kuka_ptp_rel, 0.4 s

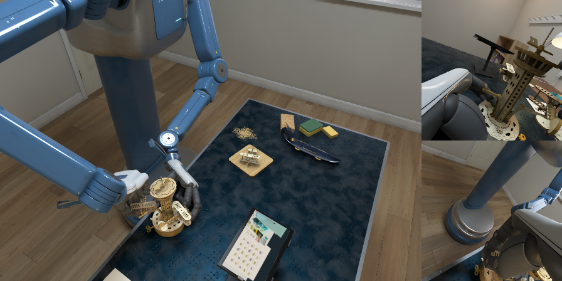R joints 55 90 -88 102 120 -70 -129, 393 -571 138, 9 4 -99, -55 83 -1, 0, tips 21 57 176, 34 70 178, 9 76 177, -14 61 79, -31 59 72. L joints 25 -7 -90 74 -46 -45 150, 461 -470 40, 14 -86 -49, -99 -11 -9, 86, tips 22 -4 177, 33 -95 178, 9 -126 178, -14 -61 80, -31 -59 73. Torso joints 502. Camera 896 -916 932, -38 63 -67, 86 51 -1

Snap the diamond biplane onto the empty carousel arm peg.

R: PTP_REL {A1 -0.15, A2 -0.13, A3 -0.07, A4 -0.26, A5 0.63, A6 -0.07, A7 -0.60}
R: SET_thumb({thumb_x 1.0, thumb_y 3.4, thumb_z -1.9})
R: SET_index({index_x -0.4, index_y -1.7, index_z -0.8})
R: SET_middle({middle_x -0.3, middle_y -2.8, middle_z -1.1})
L: GRIP(71.2)
